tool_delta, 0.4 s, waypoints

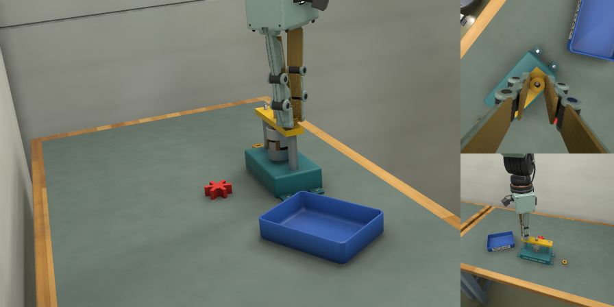R 78 347 1123, 0 100 0, -61 0 -79, 26. Camera 510, -3 35 94, 100 10 0

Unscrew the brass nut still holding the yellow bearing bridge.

R500500500500500421492
